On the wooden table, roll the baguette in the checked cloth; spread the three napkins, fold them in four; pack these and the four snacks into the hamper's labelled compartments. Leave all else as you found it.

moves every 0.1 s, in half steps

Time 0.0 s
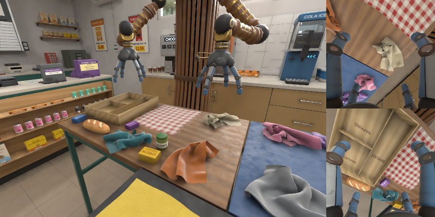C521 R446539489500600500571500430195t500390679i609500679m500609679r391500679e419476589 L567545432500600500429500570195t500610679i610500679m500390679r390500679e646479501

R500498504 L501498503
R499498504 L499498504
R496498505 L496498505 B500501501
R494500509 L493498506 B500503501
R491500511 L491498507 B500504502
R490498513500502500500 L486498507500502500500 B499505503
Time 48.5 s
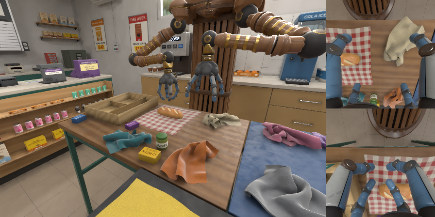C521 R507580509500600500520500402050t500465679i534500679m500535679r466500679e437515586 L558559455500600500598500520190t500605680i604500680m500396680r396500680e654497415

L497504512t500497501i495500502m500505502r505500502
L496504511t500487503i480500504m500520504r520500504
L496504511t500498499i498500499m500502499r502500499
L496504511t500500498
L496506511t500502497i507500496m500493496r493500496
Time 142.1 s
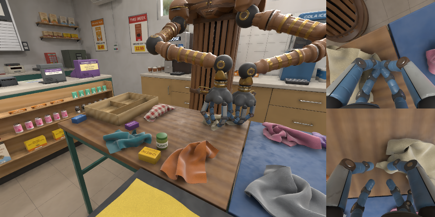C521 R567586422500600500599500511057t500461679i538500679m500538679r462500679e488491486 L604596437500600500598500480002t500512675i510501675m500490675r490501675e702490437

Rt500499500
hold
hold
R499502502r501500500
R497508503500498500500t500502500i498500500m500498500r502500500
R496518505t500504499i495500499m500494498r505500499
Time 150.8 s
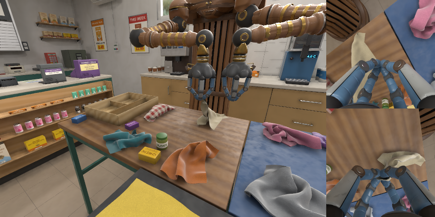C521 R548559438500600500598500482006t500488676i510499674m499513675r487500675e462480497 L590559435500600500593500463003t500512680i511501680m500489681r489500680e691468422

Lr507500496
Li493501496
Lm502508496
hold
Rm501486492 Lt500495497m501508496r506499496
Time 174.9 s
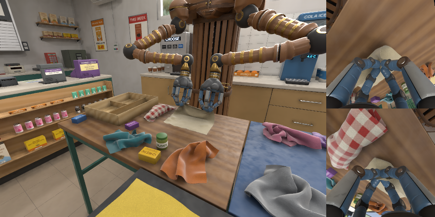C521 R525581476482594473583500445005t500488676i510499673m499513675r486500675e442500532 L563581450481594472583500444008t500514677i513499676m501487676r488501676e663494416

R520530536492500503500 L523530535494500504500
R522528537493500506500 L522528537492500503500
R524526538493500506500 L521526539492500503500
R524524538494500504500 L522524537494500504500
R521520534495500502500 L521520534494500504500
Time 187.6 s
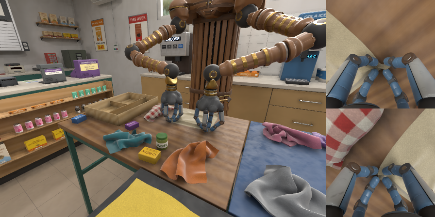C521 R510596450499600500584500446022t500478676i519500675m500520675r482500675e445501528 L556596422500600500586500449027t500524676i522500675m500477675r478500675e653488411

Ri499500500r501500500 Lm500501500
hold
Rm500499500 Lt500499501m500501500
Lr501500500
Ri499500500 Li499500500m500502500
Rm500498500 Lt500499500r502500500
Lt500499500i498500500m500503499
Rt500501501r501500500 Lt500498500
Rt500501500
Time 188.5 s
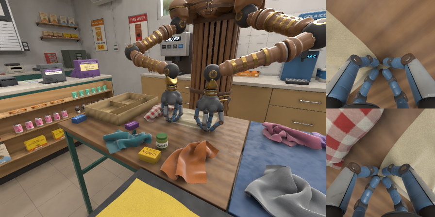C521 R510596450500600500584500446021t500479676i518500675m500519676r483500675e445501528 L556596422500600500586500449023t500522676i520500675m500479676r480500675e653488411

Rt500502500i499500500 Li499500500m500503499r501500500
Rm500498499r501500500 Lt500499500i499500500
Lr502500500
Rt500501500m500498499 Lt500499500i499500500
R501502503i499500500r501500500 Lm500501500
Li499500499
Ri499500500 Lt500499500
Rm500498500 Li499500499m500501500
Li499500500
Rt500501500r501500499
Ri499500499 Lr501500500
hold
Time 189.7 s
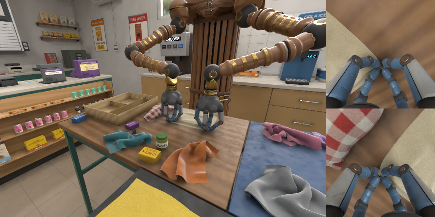C521 R510596450499600500584500446015t500482676i516500675m500516675r485499675e445501528 L556596422500600500586500449017t500520675i517500675m500483675r483500675e653488411

hold
Rr501501500
Lm500501500
Li499500500
hold
Ri499500500
Lt500499500r501500499
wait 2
Lt500500501
hold
Li499500500
Lm500501500
Lt500499500i499500500r501500500
hold
Li499500500
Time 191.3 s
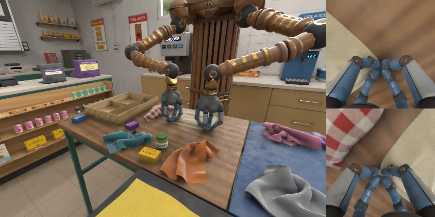C521 R510596450500600500584500446015t500482676i516500675m500516675r485499675e445501528 L556596422500600500586500449013t500517676i516500675m500485675r485500675e653488411

Lm500501500
hold
R499500502 L497500501i499500500r501500500
R498498499 L496498500
R495496496 L495494496
R492492493 L492490493m500501500
R491488490t500501500 L491488490t500499500i499500500r501500500
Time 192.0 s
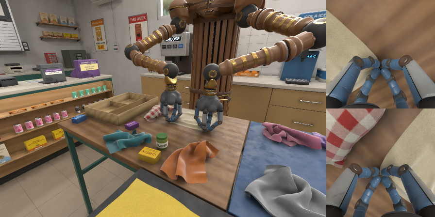C521 R509595449500600500584500446014t500482676i516500675m500516675r486500675e445501527 L555595420500600500586500449012t500517676i515500675m500485675r485500675e652488411

R492488488m500499500 L490488487
R492488488r501500500 L490486487t500504503i506500504m500494504r493500504
R491488490i499500500 L488486487t500501503i502500504m500497504r497500504
R489488489m500499499 L488488487t500499502m500499503
R489488489 L488488487t500496501i496500501m500503501r502500501
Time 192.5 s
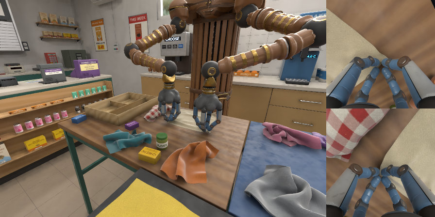C521 R506592445500600500584500446012t500483676i515500675m500515675r486500675e445499526 L552592416500600500586500449015t500517679i517500679m500483679r482500679e650486410

R491488490t500501500r501500500 L489490489t500495500i495500500m500505500r504500500
R492490493 L492492493t500495500i494500500m500505500r505500500
R496496499 Lt500495500i494500500m500506500r505500500
Ri499500500 Lt500495500i494500500m500506500r505500500
R499498502m500499501 Lt500495500i493500499m500506500r505500500
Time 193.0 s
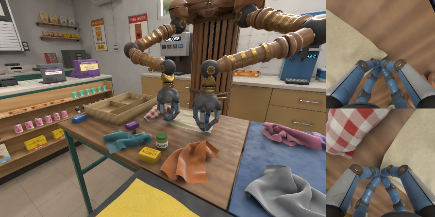C521 R505591443500600500584500446011t500484676i515500675m500514674r487500675e445498525 L550591414500600500586500449004t500512680i512500681m500488681r487500680e649485410

L499498502t500494499m500506498r506500499
Rm500499500 Lt500497498i494500497r504500498
Rt500501500i499500500r501500500 L501498503500498500500t500493497i489500495m500510495r508500496
L500496504500496500500i490500495
Rm500499500 L500494504500494500500t500496497i493500496m500506496r506500497
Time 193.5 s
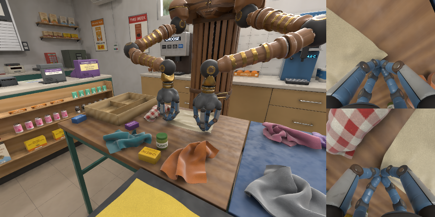C521 R505591443500600500584500446010t500484676i514500675m500514675r488500675e445498525 L550591414500600500587500451001t500510681i511500681m499489681r488500680e649486410

Rt500501500i499500500 L502494505500490500500t500499498i498500497m501502497r503500498
L502494505500488500500t500505498i504500497m500496498r497500498
Ri498500499r502500499 L501494507500488500500t500501499i501500498m500500499r500500499
Rt500501500m500498499 L501494507500486500500t500506499i505500499m500495499r496500499
L501494507500486500500t500503500i503500500m500497500
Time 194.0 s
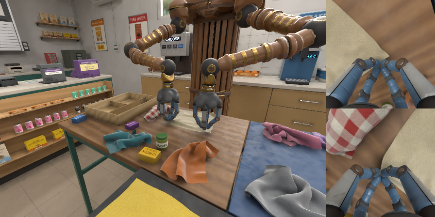C521 R505591443500600500584500446008t500485676i513500675m500513675r488500675e445498525 L551589415500600500593500462010t500515679i515500679m500486679r486500679e650487410

L501492507500488500500t500507500i507500500m500493500r493500500
L502492505498486499500t500503500i503500500m500496500r496500500
L502494505498486499500t500506500i507500500m500493500r493500500
L501494507500488500500t500503500i504500500m500496500r497500500
L502492505500488500500t500506500i507500500m500493500r494500500
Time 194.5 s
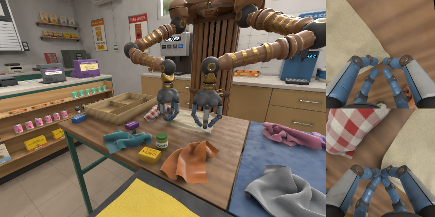C521 R505591443500600500584500446008t500485676i513500675m500513675r488500675e445498525 L552588416500600500597500474025t500522679i522500679m500478679r478500679e652488411

L502492505500486500500t500503500i504500500m500496500r496500500
L501494507500486500500t500506500i506500500m500494500r494500500
L501494507500486500500t500503500i504500500
L501492507500486500500t500505500i506500500m500494500r494500500e496498499
L501492507500488500500i504500500m500496500e496498499
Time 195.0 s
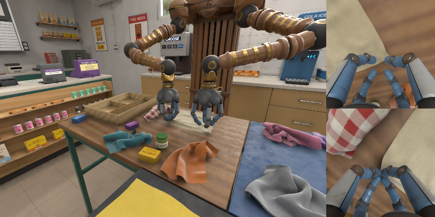C521 R505591443500600500584500446008t500485676i513500675m500513675r488500675e445498525 L552586417500600500599500487039t500529679i529500678m500470679r471500678e653489411

L500492504500488500500t500506500i505500500m500495500r494500500
L502494505500486500500t500504500
L502494505500486500500t500505500i505500500m500495500r495500500
L501494507500488500500m500496500
L501492507498488499500t500505500i506500500m500494500r495500500
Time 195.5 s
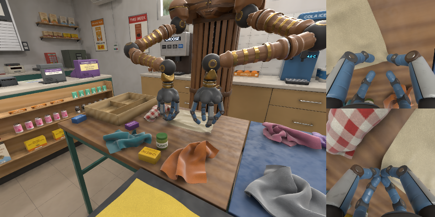C521 R505591443500600500584500446008t500485676i513500675m500513675r488500675e445498525 L553585418500600500600500500052t500536679i536500678m500464679r464500678e654490412

L501492507498486499500
L501494507500486500500t500505500i506500500m500494500r494500500
L504494506500488500500
L502494505500490500500t500505500i505500500m500496500r495500500
L500494504500490500500m500496500
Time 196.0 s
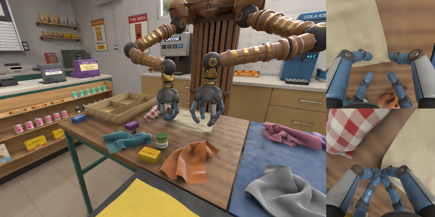C521 R505591443500600500584500446008t500485676i513500675m500513675r488500675e445498525 L553583419500600500599500512066t500543679i543500678m500457679r457500678e655491413

L500496504500492500500
hold
hold
L500502504500498500500
L500508506500496500500
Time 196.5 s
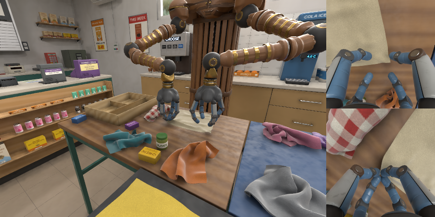C521 R505591443500600500584500446008t500485676i513500675m500513675r488500675e445498525 L553584420500600500599500516070t500544679i544500679m500455679r456500678e656492413

L500518511500492500500
L498528514500488500500
L500532515500484500500e491522507
L501532513498484499500
L500526511498486499500
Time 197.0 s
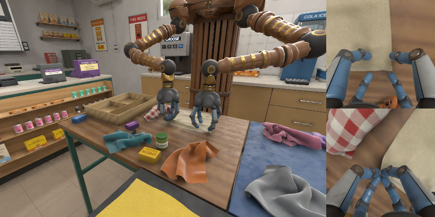C521 R505591443500600500584500446008t500485676i513500675m500513675r488500675e445498525 L553592423500600500596500528070t500544679i544500679m500455679r456500678e655498415

L500520506500490500500
L501514503
L501512503500498500500
L499508502
L499506504
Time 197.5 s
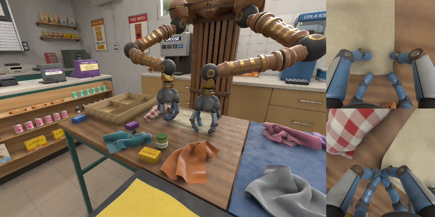C521 R505591443500600500584500446008t500485676i513500675m500513675r488500675e445498525 L553596423500600500595500532070t500544679i544500678m500455678r456500678e654501417

hold
L501502503i501500501r499500501
hold
Lt500501501
hold
Lr498500501
Lt500498500i499500501m500502501r501500501
L500502504t500496499i496500499m500504499r504500499
Lt500490497i487500496m500513496r513500496
L498504506t500485495i479500492m500521492r521500492
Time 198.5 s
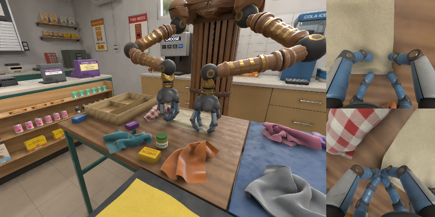C521 R505591443500600500584500446008t500485676i513500675m500513675r488500675e445498525 L553596423500600500595500532055t500537677i536500676m500463676r464500676e654501417

Lt500486494i480500492m500520492r520500492
L498498506t500490497i486500495m500514495r514500495
Lt500494499i492500498m500507498r508500498
L500498506t500496500m500504500
Lt500496500i496500500m500504500r504500500
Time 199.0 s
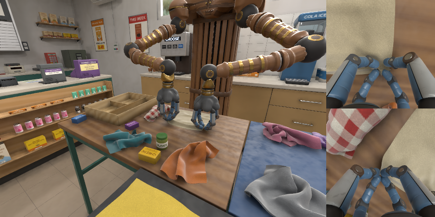C521 R505591443500600500584500446008t500485676i513500675m500513675r488500675e445498525 L553596424500600500595500532023t500523673i518500670m500481671r482500670e654502417

L499498504t500496499i496500499m500504499r504500499
L499498504t500496499i495500499m500505499r504500499
L498500506t500496499i496500499m500504499r504500499
Li497500500r504500500
L500498504t500497500i497500500m500503500
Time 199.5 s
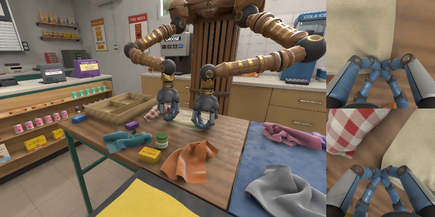C521 R505591443500600500584500446008t500485676i513500675m500513675r488500675e445498525 L553596425500600500595500532013t500517672i513500670m500485670r487501670e654502417

L500498506i497500499m500504499r504500499
Lt500497500i496500499m500505499
L499498504i495500498m500505498r505499498
L499498504t500497499m500505498
L498500506t500496499i495499498m500506498r506499498
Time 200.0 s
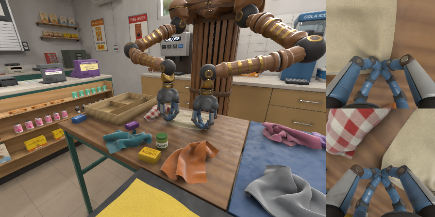C521 R505591443500600500584500446008t500485676i513500675m500513675r488500675e445498525 L552596425500600500595500532010t500516673i511501670m500486671r487501671e653502417

Li495499498m500506497
L500498506t500496499i495499498m500507497r507499497
Lt500495498i494499497m500508496r508500496
L499500504
L499500504t500494497i494499497
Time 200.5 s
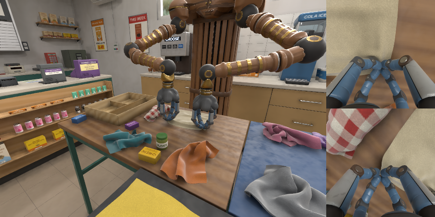C521 R505591443500600500584500446008t500485676i513500675m500513675r488500675e445498525 L552596426500600500595500532009t500515674i510501671m500486672r488500672e653502417

Lm500509495r509500495
hold
Li494499497
hold
hold
Lt500494497m499509496
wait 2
Lt500493497i494498497m499509495r510500495
hold
Li493499497m499510495
Lt500493496i493499496r511500494
Li492499496
Lt500492496m499511494r512500494
L500500500
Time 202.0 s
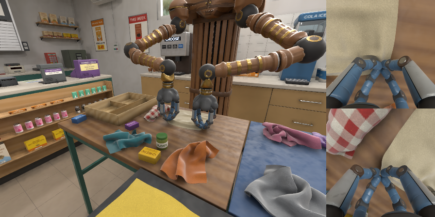C521 R505591443500600500584500446008t500485676i513500675m500513675r488500675e445498525 L552596426500600500595500532007t500514675i508501672m501488673r487500674e653502417

R502498501 L501498496
R503498499 L499494491t500492495i492499495m499511494r512500493
R504498495 L499488487r513500493
R504498495500502500500 L498486484500502500500
R504498495 L499486482500504500500t500491495
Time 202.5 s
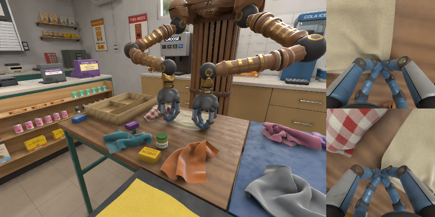C521 R506591442500600500584500446008t500485676i513500675m500513675r488500675e446498524 L552594423500600500595500531006t500514675i507501671m501488674r488500674e653501417

R505498493 L497488480499506502500
R507500494 L496488479499508502500
R507500494 L498490478500510500500i493499496m498512493
R505498493498502499500 L498490478498510499500e487480488
R504498495 L497492480498508499500
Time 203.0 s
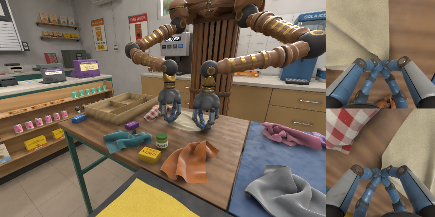C521 R507591439500600500584500445008t500485676i513500675m500513675r488500675e447498522 L551592416500600500597500523006t500514676i506501671m502488674r488500674e652497415

R503498497 L496494483500506500500
R503498499 L497496490500504500500
L498498495
L499498497
R499498502 Lr514500492
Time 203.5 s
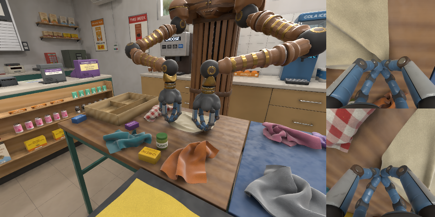C521 R508591439500600500583500445008t500485676i513500675m500513675r488500675e448498521 L550591413500600500598500520007t500514676i505501670m502488674r488500675e652495414

hold
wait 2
R500496504 L500496504
R501492507 L501490507
R504484510 L503484510499502502500
R507478516499500502500 L505480515
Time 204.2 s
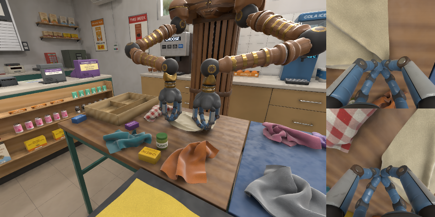C521 R508589439500600499583500445008t500485676i513500675m500513675r488500675e447498522 L551589414499600500598501519007t500514676i505501670m502488674r488500675e653495414

R507474520 L508476518497500501500
R508474523497500501500 L507476520
R510474523495500502500 L509476521497500501500
R511476526495500502500e489488506 L510478523495500502500
R512478529494500504500 L511480526492500503500
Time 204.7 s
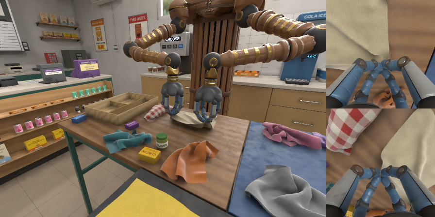C521 R511582445498600496583500445008t500485676i513500675m500513675r488500675e444495525 L553583419498600496598503519007t500514676i504501670m502488674r488500675e657493414

R512478529494500504500 L510480528493500506500
R512480529494500504500 L510482528493500506500e514494503
R513484531493500506500 L511486530492500503500
R514490534491500505500 L511488530492500503500
R514492534491500507500 L511492530491500505500
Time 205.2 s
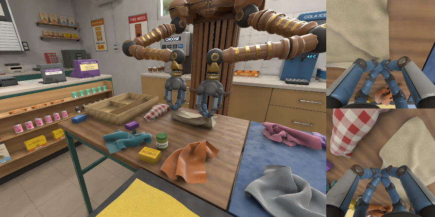C521 R514578452493599490583500445008t500485676i513500675m500513675r488500675e441494528 L556579425493599490598509519007t500514676i504501670m502488674r488500675e662492415

R514494534491500507500 L513494531489500506500
R516494535489500506500 L515494532488500508500
R516496536489500506500 L514496534488500508500
R516498536490500509500 L513498533489500506500
R514502534491500507500 L513502533491500507500
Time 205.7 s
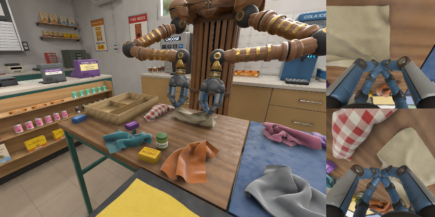C521 R519577461486597479583500445008t500485676i513500675m500513675r488500675e441496531 L560578434486597479597518518007t500514676i504501670m502488674r488500675e668495419

R514506534491500507500e502506501 L511504530491500507500
R514508534491500507500 L511508530490500504500
R514512534491500507500 L513512531490500504500
R514516534491500507500 L513514531491500507500
R513516531491500507500 L512514529491500507500e508514512
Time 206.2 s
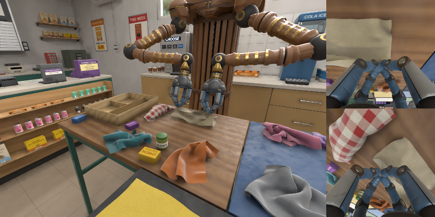C521 R523580470480593470583500445008t500485676i513500675m500513675r488500675e442500531 L563581441480593470595526516007t500514676i504501670m502488674r488500675e672500423

R514516529491500505500 L511516526491500505500
R512520529494500504500 L509516525492500503500
R510520528495500502500 L509518525495500502500
R509522525495500502500 L509520525497500503500
R510524523497500503500 L508522523495500502500
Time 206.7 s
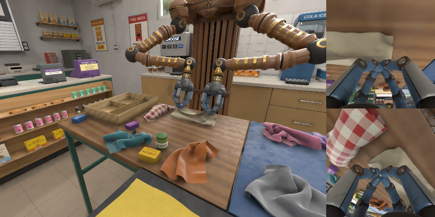C521 R526585477476590464583500445008t500485676i513500675m500513675r488500675e445505532 L566586448476590464594531514007t500514676i504501670m502488674r488499675e674505426

R510526523497500503500 L509524521495500502500
R509526521497500503500 L508522518497500503500
R506522517497500503500 L507518516
R504516512497500501500 L504514510497500501500
R503510508 L501510507
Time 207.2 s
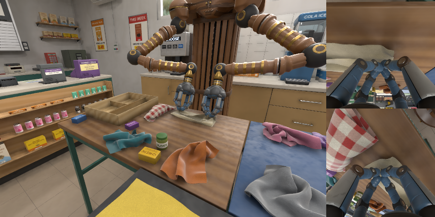C521 R528591481474589461583500445008t500485676i513500675m500513675r488500675e447509533 L568591451474589462594533513007t500514676i504501670m502488674r488499675e675509429

hold
hold
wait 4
R499498502
R499496502503500499500 L501498503501500498500
L501496503
